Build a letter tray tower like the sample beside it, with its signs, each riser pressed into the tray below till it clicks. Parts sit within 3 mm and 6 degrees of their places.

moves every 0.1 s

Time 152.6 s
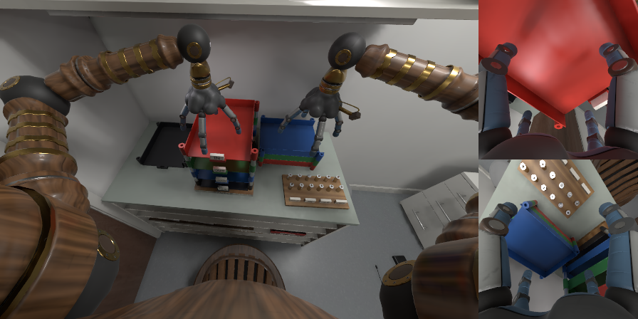C554 R571613367500600500400500508195t500390679i609500679m500609679r391500679e653555303 L473609365500600500600500492196t500610679i610500679m500390679r390500679e375558336 E505554

R500499499 L500499499t500499500i499500500m500501500r501500500
Rt500506500i494500500m500494500r506500500 L499495494t500494500i494500500m500506500r506500500e500491499
Rt500512500i489500500m500489500r511500500 L498488486t500488500i488500500m500512500r512500500e495476494
R503500496i489500500m500489500r511500500 L499480477t500489500i488500500m500512500r512500500e494471492
R509502493500501500500t500509500i489500500m500489500r511500500 L500475471500501500500t500491500i489500500m500511500r511500500
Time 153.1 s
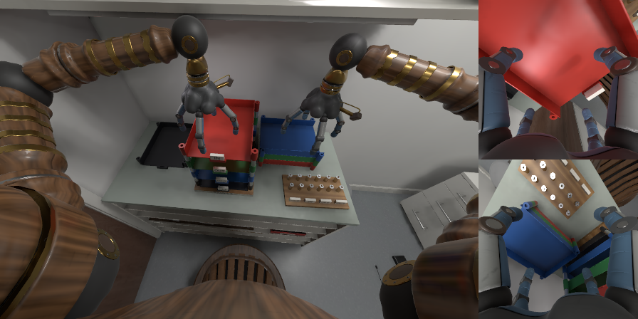C554 R572614366500600500400500509177t500402679i598500679m500598679r402500679e653555302 L473603358500600500600500491176t500598679i597500679m500403679r403500679e374550333 E505554

R518505488499503499500t500506500i489500500m500489500r511500500 L510475470501505500500t500494500i489500500m500511500r511500500
R527508483498504498500t500505500i489500500m500489500r511500500 L524477473502510500500t500495500i489500500m500511500r511500500
R531510482498504499500t500505500i489500500m500489500r511500500e516505476 L536482476503514501500t500495500i489500500m500511500r511500500e530470514
R530509483499504499500t500507500i489500500m500489500r511500500e515504476 L542487480503516501500t500493500i489500500m500511500r511500500e536466515
R526507484499503499500t500508500i489500500m500489500r511500500e512504479 L543490482503517501500t500492500i489500500m500511500r511500500e539479518
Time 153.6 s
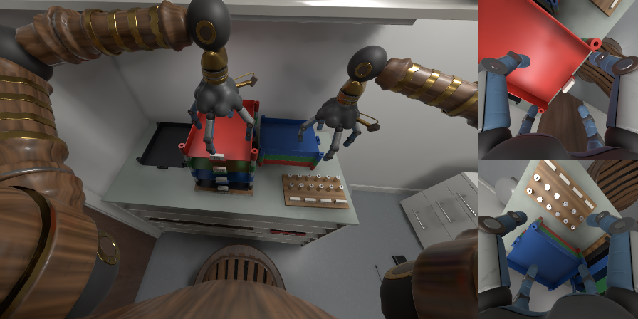C554 R587619358502600497401502516151t500411679i582500679m500582679r418500679e661557291 L489593346499600506595503468150t500588679i582500679m500418679r418500679e384535338 E505554

R523506485499503499500t500508500i489500500m500489500r511500500e510503482 L542494484504517500500t500491500i488500500m500512500r512500500e540490519
R521506486499503498500t500508500i489500500m500489500r511500500 L540497485504517499500t500491500i488500500m500512500r512500500
R520505487499503498500t500509500i489500500m500489500r511500500 L539499485504517499500t500491500i488500500m500512500r512500500
R520505486499503499500t500509500i488500500m500488500r512500500 L538502485505517499500t500491500i488500500m500512500r512500500
R521506486499503499500t500509500i488500500m500488500r512500500 L537504484506517498500t500491500i488500500m500512500r512500500
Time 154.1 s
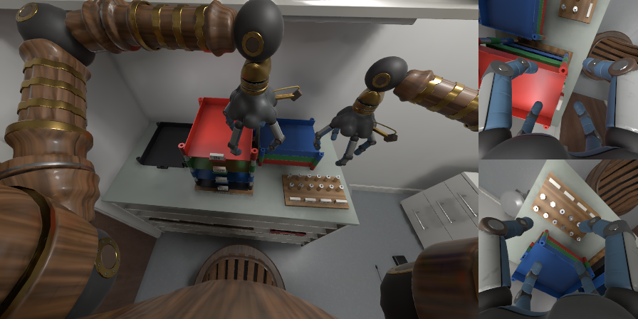C554 R599622351504600495402504521121t500425679i566500679m500566679r434500679e667559278 L512592338502599515579507439119t500574679i564500679m500436679r436500679e407530347 E505554

R521506485499503499500t500509500i488500500m500488500r512500500 L535506484506517497500t500491500i488500500m500512500r512500500
R521506485499503499500t500511500i487500500m500487500r513500500e507501481 L532509484506516497500t500489500i488500500m500512500r512500500e531513512
R521506485499503499500t500512500i487500500m500487500r513500500 L529512484506516497500t500488500i488500500m500512500r513500500e530518512
R522506486499503498500t500512500i487500500m500487500r513500500 L527514485507516498500t500488500i487500500m500513500r513500500e528514510
R522506486499503498500t500513500i487500500m500487500r513500500 L524516485508516498500t500487500i487500500m500513500r513500500e526510507
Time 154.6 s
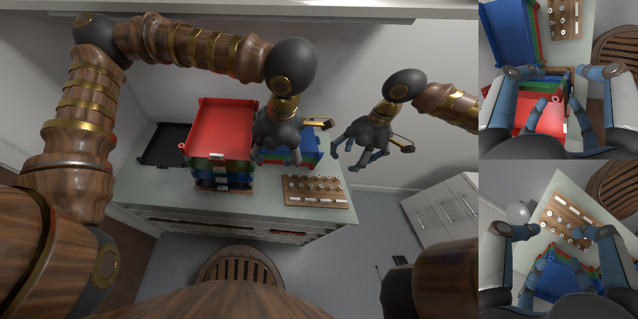C554 R612626343505600493404507527086t500442679i547500679m500547679r453500679e671561266 L530599331511596525557514419085t500558679i547500679m500453679r454500679e425534353 E505554

R521505485499503499500t500513500i487500500m500487500r513500500 L521519484508516499500t500487500i487500500m500513500r513500500
R519505485500503499500t500513499i487500499m500487499r513500499 L518520485507516500500t500487500i487500500m500513500r513500500
R519505486500502499500t500513499i487500499m500487499r513500499 L516521486507516501500t500487500i489500500m500511500r507500500
R519505487499502499500t500513500i494500500m500494500r506500500 L513522487508516502500t500487499i494500499m500506499r506500499
R518505488499503499500t500512500i495500500m500495500r505500500 L511523488508515503500t500487499i496500499m500504499r504500499
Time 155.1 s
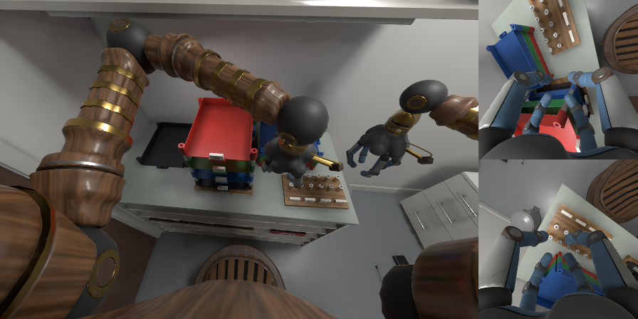C554 R624630336506599492406508532050t500462679i531500679m500531679r469500679e673563254 L540611324518592534529528409049t500537679i531500679m500469679r467500679e439537356 E505554

R516505488500503499500t500511500m500497500r503500500 L509522490507515505500t500494498i490500496m500510496r511500496
R516504488500502499500t500505498i489500496m500489496r511500496e502500484 L507522490507515506500t500482491i469500484m500531484r532500484
R515503488500502499500t500518490i469500483m500469483r531500483e501499486 L506522490507514507500t500498501i500500501m500500501r500500501
R515503489500502499500t500502499i496500498m500496498r504500498e501500486 L505522490507514507500t500489495i488500493m500512493r512500493
R514504489500502499500t500514494i484500491m500484491r516500491 L504521492506514508500t500480489i478500484m500522484r522500484
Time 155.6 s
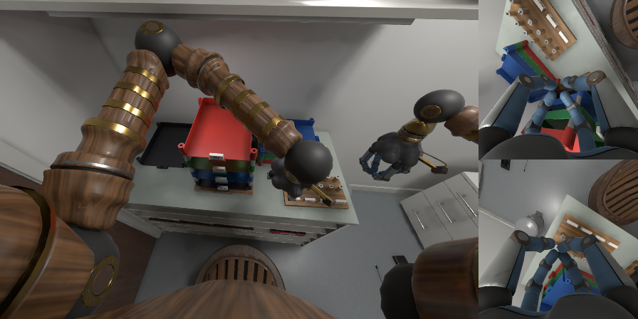C554 R633633330507599491407510536018t500477674i514500672m500514672r486500672e674564244 L545624320516589542498543410020t500523675i516500673m500484673r483500673e454538355 E505554

R514503489500502499500t500491506i517500509m500517509r483501509 L503519492506514509500t500504503i511500505m500489505r489500505
R514503489500502499500t500495505r486500507 L503519492505514509500
R513504490500502499500t500491505 L503518492505513510500
R513503490 L503517493504513510500
R513503490500501499500 L503515493504513511500
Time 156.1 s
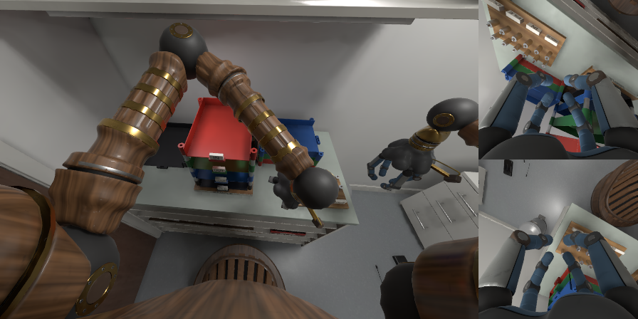C554 R641635325508599491408511539037t500471679i528500679m500528679r472500679e674565235 L547635316511588546466547419039t500530679i529500679m500471679r471500679e468538353 E505554

R512503490500502499500m500501500r499500500 L502514493503513511500r499500500
R512503490500502499500 L503512493503513511500i501500500m500499500
R512503491500502499500 L502510494502512511500
R511502491500502499500 L502508495501512511500
R509502492e499497494 L502506496501510509500
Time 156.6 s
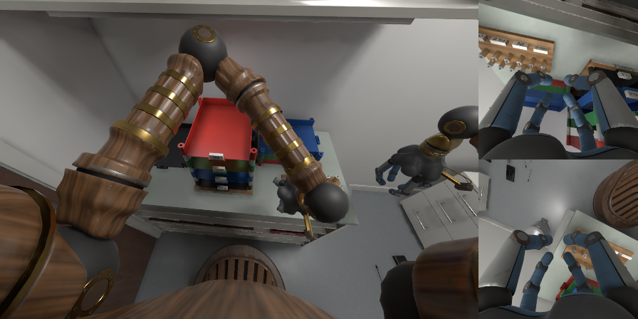C554 R648638320509599491410512542038t500471679i528500679m500529679r471500679e674566228 L548641314503587548438540432040t500530679i530500679m500470679r471500679e480538349 E505554

R506501494e499497497 L502503497501506506500
R503499497 L500501498500503504500
R500499498500501500500
L499500499
hold
hold
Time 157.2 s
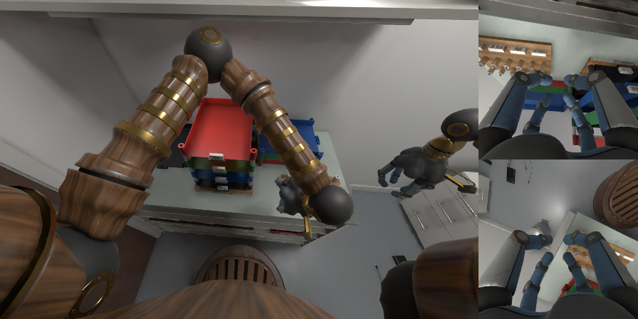C554 R650638319509599490410512543038t500471679i528500679m500529679r471500679e674566226 L549642313501587549434537435040t500530679i530500679m500470679r471500679e483538348 E505554

hold
L499499498
R498498499 L498499498
hold
R498498499 L498499499
hold
L499499499
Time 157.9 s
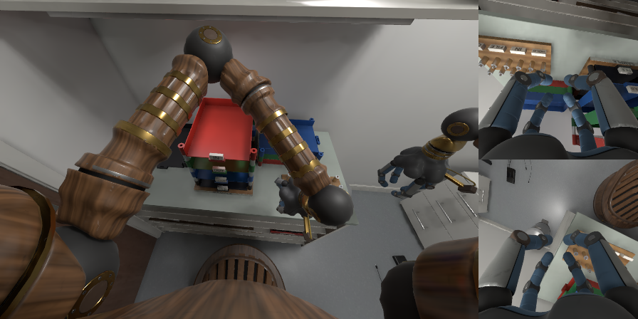C554 R650638319509599490410512543038t500471679i528500679m500529679r471500679e674565226 L549642313501587549434537435040t500530679i530500679m500470679r471500679e483538348 E505554

B500499498
B499494487
B497487471
R502500497 B495481459
B495480458
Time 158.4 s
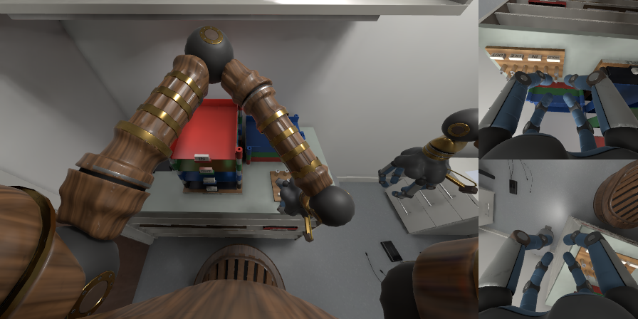C554 R651638318509599490410512543038t500471679i528500679m500529679r471500679e673565229 L550642312501588548434537435040t500530679i530500679m500470679r471500679e481538347 E505554

B496485468
B498493485
hold
hold
hold
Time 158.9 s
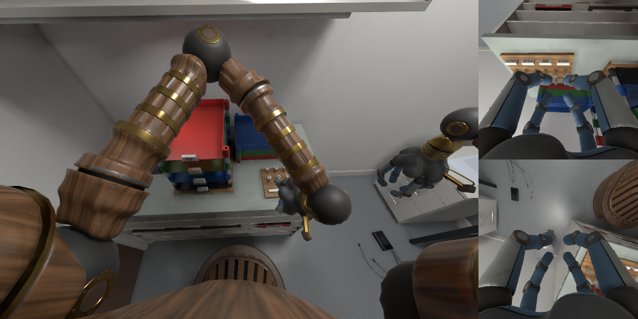C554 R649637319509599490410512543038t500471679i528500679m500529679r471500679e675565226 L548642313501588548434537435040t500530679i530500679m500470679r471500679e483538348 E505554

hold
hold
hold
hold
hold
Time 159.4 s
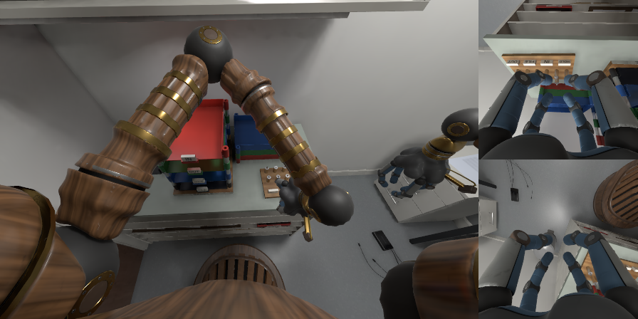C554 R650638319508599490410512543038t500471679i528500679m500529679r471500679e673566226 L549642313501587549434537435040t500530679i530500679m500470679r471500679e483538348 E505554

hold
L493508503500501497500
L488517508501501495500
L482525515499501493500
L480529522496502492500
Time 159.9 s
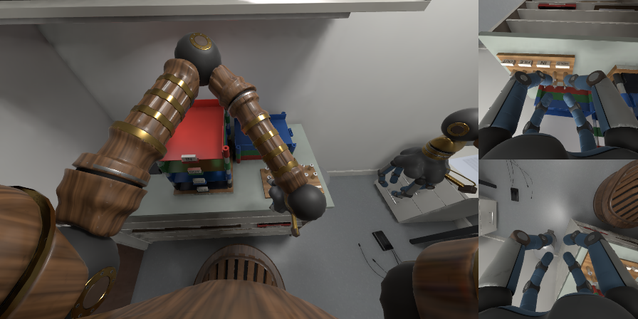C554 R650638319509599490410512543038t500471679i528500679m500529679r471500679e674565226 L543651318509588547436541435040t500530679i530500679m500470679r471500679e476542352 E505554

L481529529493501494500
L483527534489501497500
L489523536486501500500
L494517536485500502500
L498512534485499504500
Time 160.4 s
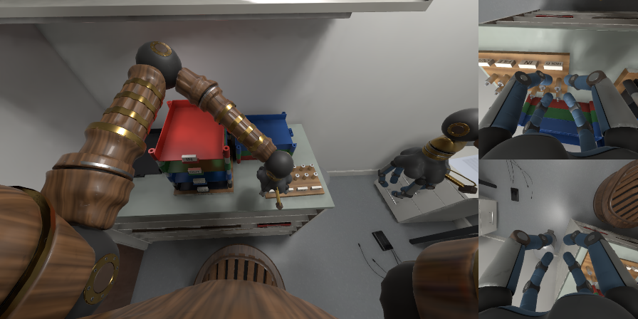C554 R650638319509599490410512543038t500471679i528500679m500529679r471500679e674565226 L538664337510596526436526428040t500530679i530500679m500470679r471500679e449548358 E505554

L500508532485499505500
L501506529485500505500
L502504525487500505500
L502502519490499504500
L501501512493500502500
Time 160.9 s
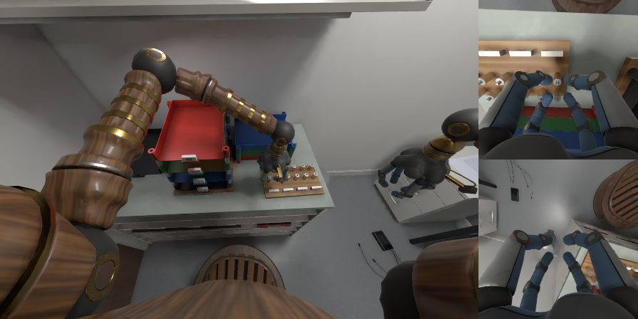C554 R650638319509599490410512543038t500471679i528500679m500529679r471500679e674565225 L539667350501600501436502423040t500530679i530500679m500470679r471500679e444552358 E505554

L500500505497500501500
hold
hold
hold
L499504498
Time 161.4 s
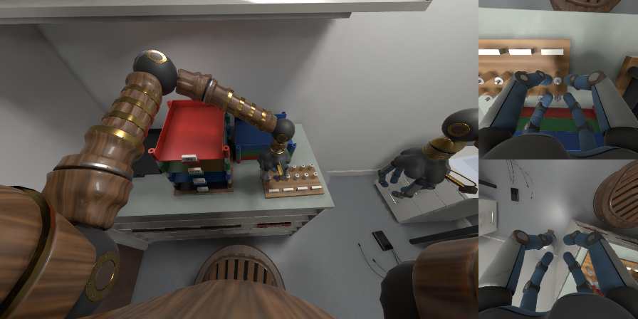C554 R650638319509599490410512543038t500471679i528500679m500529679r471500679e674565226 L539668351500600500436500423040t500530679i530500679m500470679r471500679e444553358 E505554

L499511498
L499518498
R499499499 L499522499
L499521499
L499517499
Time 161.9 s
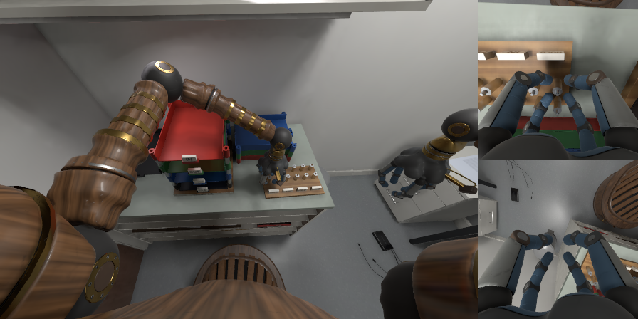C554 R650638319509599490410512543038t500471679i528500679m500529679r471500679e674565225 L539678350500600500436500423040t500530679i530500679m500470679r471500679e446560359 E505554

L500508499
hold
hold
hold
Lt500497500i497500500m500503500r503500500
Lt500491500i491500500m500509500r508500500
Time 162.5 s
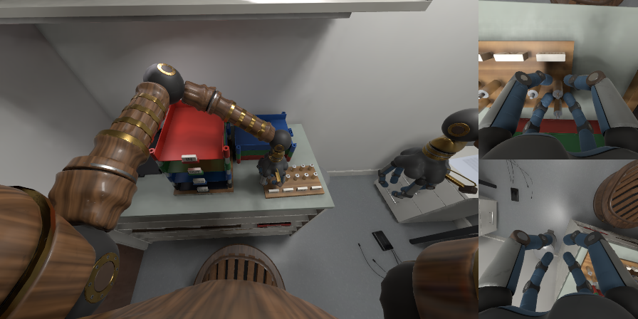C554 R650638319509599490410512543038t500471679i528500679m500529679r471500679e674565225 L539680350500600500436500423038t500528679i529500679m500471679r472500679e446561359 E505554

L499500499t500487500i488500500m500512500r512500500
Lt500488500i487500500m500513500r512500500
Lt500494497i490500496m500510496r510500496
Lt500499499i497500499m500503499r503500499
Lt500494497i492500496m500509496r507500496
Lt500485493i479499489m500520489r519499490
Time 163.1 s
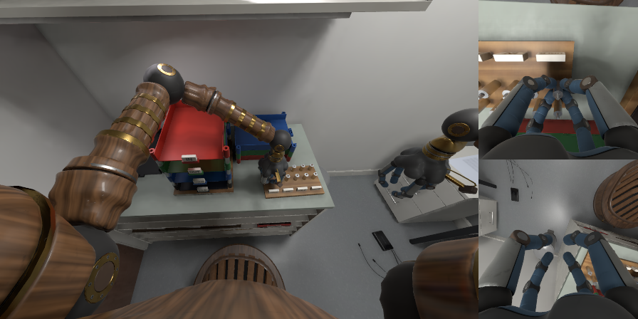C554 R650638319509599490410512543038t500471679i528500679m500529679r471500679e674565225 L539680350500600500436500423016t500518679i518500679m500482679r482500679e446561359 E505554

Lt500477487i468500479m500532479r531499480
Lt500475484i465500475m500535475r533500477
L499497499t500477485i466500476
L499488499
L499476499
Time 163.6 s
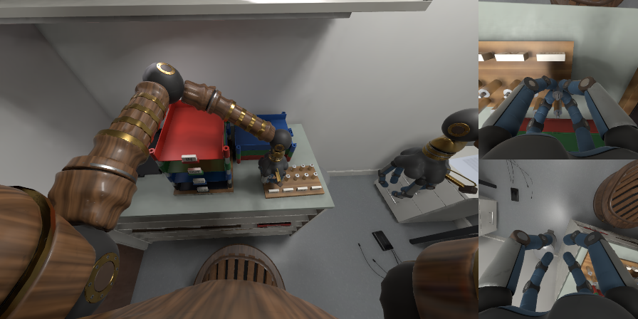C554 R650638319509599490410512543038t500471679i528500679m500529679r471500679e674565225 L539678350500600500436500423013t500515678i516500679m500483679r484500678e446560359 E505554

L499467500
L499461499
L497456500496500497500
L494454501492499493500
L490458502489497489500
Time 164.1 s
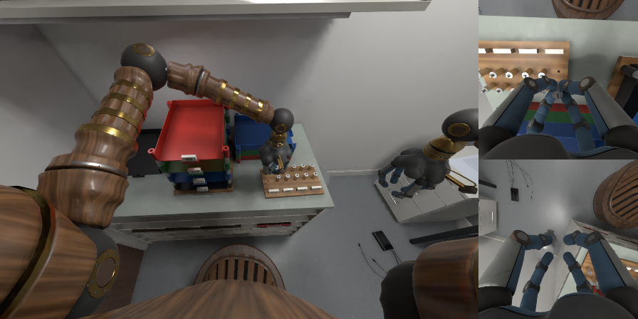C554 R650638319508599490410512543038t500471679i528500679m500529679r471500679e674566226 L538656350505600495436500423013t500515678i516500679m500483679r484500678e436549358 E505554

L486462503488496487500
L480460503489496487500
L475456501491496489500
L472454499496496492500
L471453498500496495500
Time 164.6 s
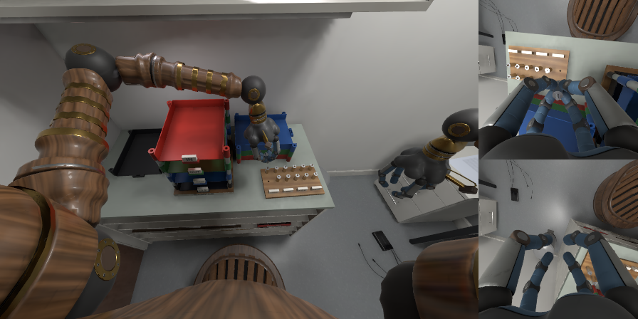C554 R650638319509599490410512543038t500471679i528500679m500529679r471500679e674566225 L528632350527594481442500418013t500515678i516500679m500483679r484500678e407547351 E505554

L470454498502496497500
L468455498504496499500
L466456498505496501500i466501476m501535475r532500478
L465458498506496502500e472466474
L463460498506496502500e471470472
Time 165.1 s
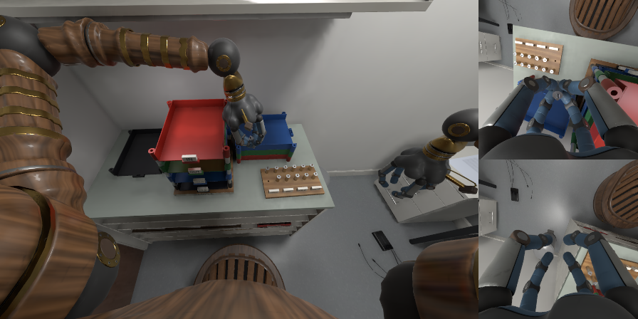C554 R650638319508599490410512543038t500471679i528500679m500529679r471500679e674566225 L511608350529595492449509414013t500515678i516500679m500483679r484500678e388530338 E505554

L461461497506496503500e469490476
L458464498507496503500e469496475
L456467500506496504500e470500476
L454470500505496504500e471506477
L452475501505496504500
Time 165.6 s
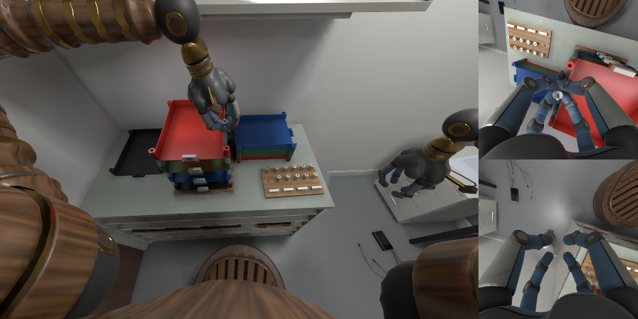C554 R650638319509599490410512543038t500471679i528500679m500529679r471500679e675566226 L488588350524597506455517412013t500515678i516500679m500483679r484500678e369527323 E505554

L449480502504496504500
L447484501502496505500
L446489502501496505500
L446494504500496504500
L445499505499496504500e475507466
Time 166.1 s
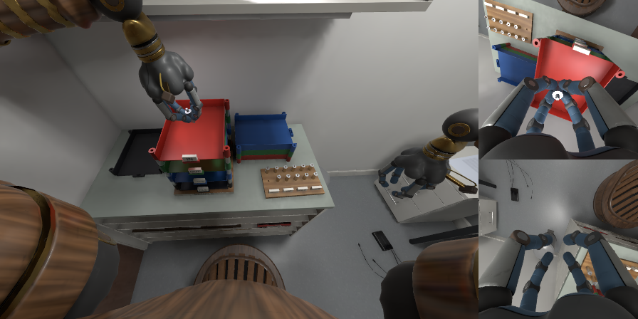C554 R651638319508599490410512543038t500471679i528500679m500529679r471500679e675566226 L459581352516598512461518410013t500515678i516500679m500483679r484500678e353528303 E505554

L445503505499495504500e479507467
L445508504499495504500e481510469
L446512505498496504500e483512472
L448516505498496504500
L449521505498496504500
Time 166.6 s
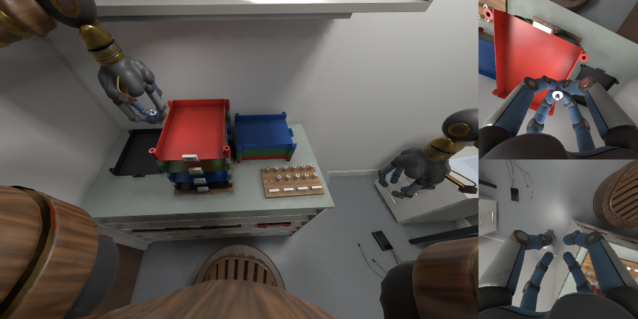C554 R651638319509599490410512543038t500471679i528500679m500529679r471500679e675566226 L430586354509599510467513406013t500515678i516500679m500483679r484500678e342535285 E505554

L451525505499496504500
L454529505499495504500
L457534505499495504500
L461538505499496503500e492518484
L466542504500497503500
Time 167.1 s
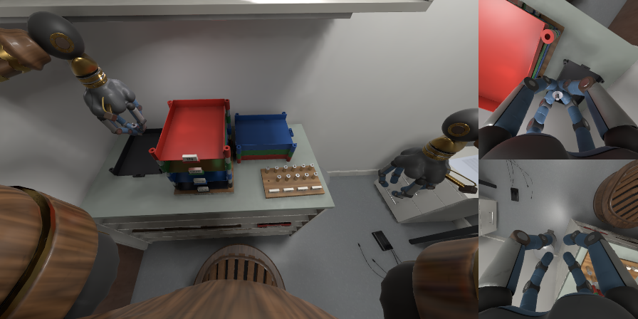C554 R651638319509599490410512543038t500471679i528500679m500529679r471500679e675566226 L405603357503600508474508404013t500515678i516500679m500483679r484500678e336545273 E505554

L471545504501497503500
L477548505501497502500
L481551505
L486553506501499501500e499517500
L490553507500499501500e500518505
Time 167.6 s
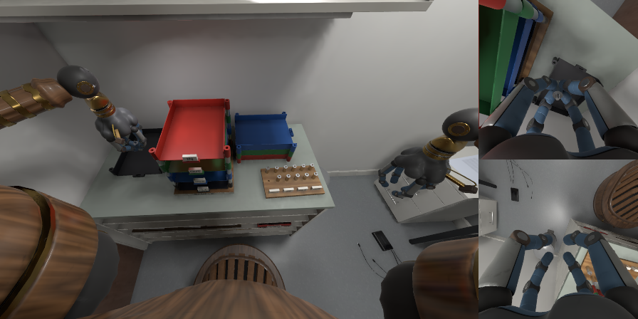C554 R651637319509599490410512543038t500471679i528500679m500529679r471500679e675566226 L393630360500600508477508403013t500515678i516500679m500483679r484500678e333558269 E505554

L496552508499500501500
L501553510499502501500m502535475r531500479
L505552512497503501500
L508547512496503500500
L508535510497503500500
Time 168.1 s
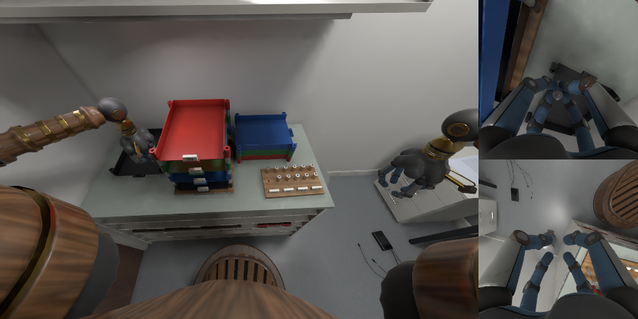C554 R651638319509599490410512543038t500471679i528500679m500529679r471500679e675566226 L393659366500600503474502403013t500515678i516500679m500483679r484500678e336572279 E505554

L506522507498503500500
L504510503
hold
hold
hold
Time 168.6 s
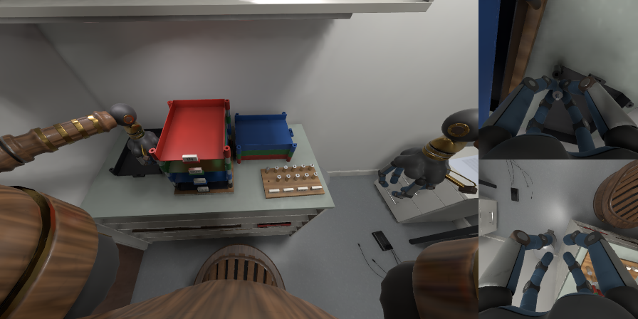C554 R651638319509599490410512543038t500471679i528500679m500529679r471500679e675566226 L395665368500600501472500404013t500515678i516500679m500483679r484500678e337575283 E505554

hold
hold
L500500500
L501500500
hold
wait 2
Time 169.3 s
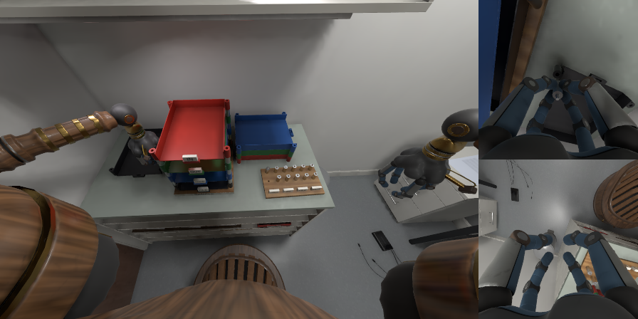C554 R651638319509599490410512543038t500471679i528500679m500529679r471500679e675566226 L395665368500600501472501404013t500515678i516500679m500483679r484500678e337575283 E505554

L502502496499500500500e501507501
L504505494e501508501
L504505495e501504502
L503504496
L502506498
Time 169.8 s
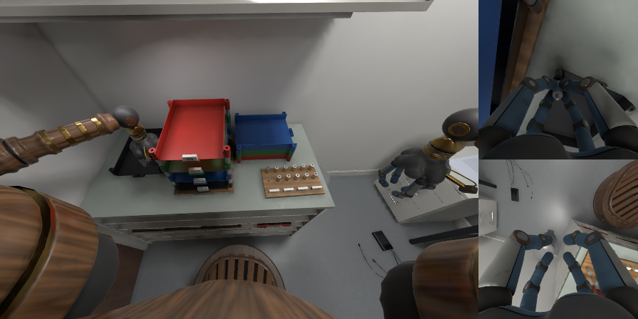C554 R651638319509599490410512543038t500471679i528500679m500529679r471500679e675566226 L397667367500600500472500404013t500515678i516500679m500483679r484500678e338577283 E505554

L500510499
L500512499
L500512499
L499513499500499500500
L499513499
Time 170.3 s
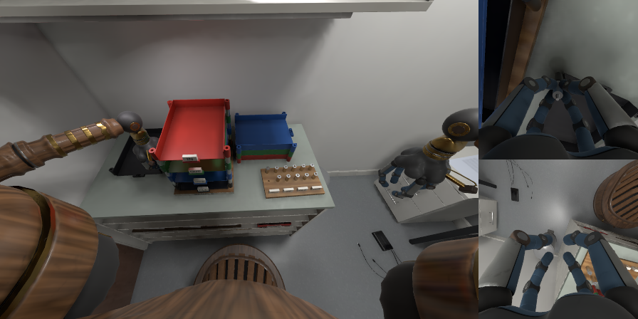C554 R651638319509599490410512543038t500471679i528500679m500529679r471500679e675566226 L397673367500600500472500404012t500515678i516500679m500483679r484500678e338580284 E505554

L499513499t500477485i466500476m500534476r532500477
L499512499
hold
hold
L500506499t500482489i474500483m500527483r525500484
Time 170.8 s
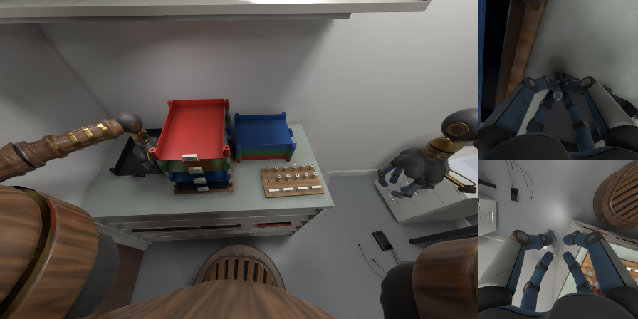C553 R651638320509599490410512543038t500471679i528500679m500529679r471500679e675566227 L396673367500600500472500404012t500515678i516500678m500483678r484500678e338580285 E505554

L500500499t500494496i491500495m500510495r509500495
L500499499t500501500i501500500m500499500r499500500
L499498499t500501500
L499489498t500501500i501499500m500498500r499499500
L500477499t500501499i501500499m500498499r499500499e499491500
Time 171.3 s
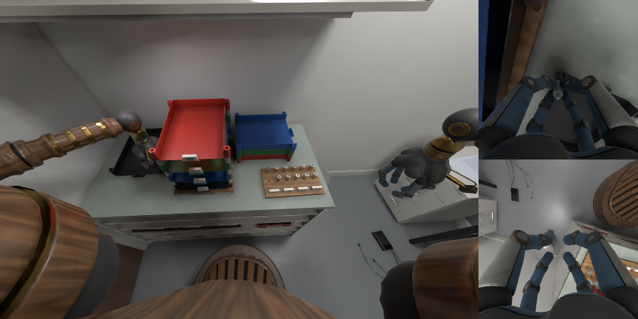C554 R651637319509599490410512543038t500471679i528500679m500529679r471500679e675565226 L397671366500600500472500404018t500518679i519500679m500481679r482500679e338578283 E505554

L500466499t500505499i505500499m500495499r495500499e498485499
L499460499500500499500t500512499i512500499m500489500r488500500e498480499
L493455498501497498500t500511500i511500500r489500501e496478492
L489451498502494497500t500507501i507500501m500493501e493479483
L487449496503491495500
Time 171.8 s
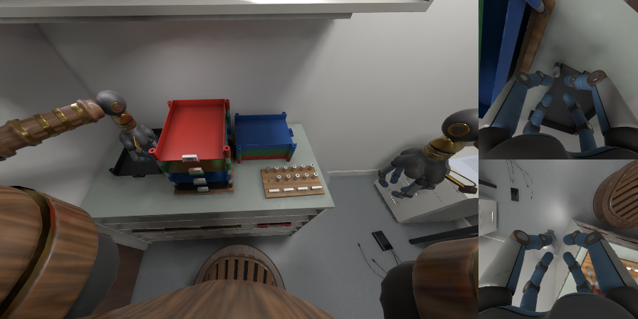C554 R651638319509599490410512543038t500471679i528500679m500529679r471500679e675566226 L394648366502600502477502403039t500530678i529500678m500471679r471500678e335568278 E505554

L488449496504489494500
L490448496504488494500
L496448496503488494500
L505449495503488494500
L514451495503488494500
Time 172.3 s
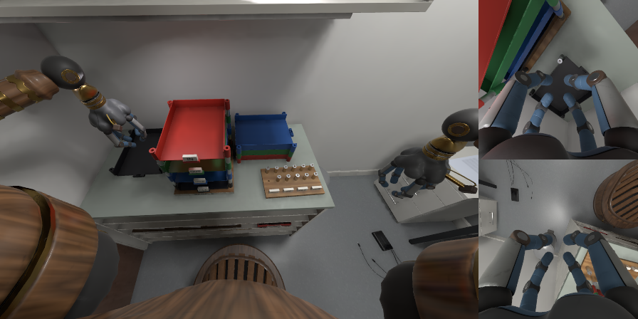C554 R651638319509599490410512543038t500471679i528500679m500529679r471500679e675566226 L392619365511599511500511401040t500530679i530500679m500470679r470500679e333557266 E505554

L524456495503489496500
L533462495502491497500
L541467496501493498500
L545472497501494499500
L547477497501495499500
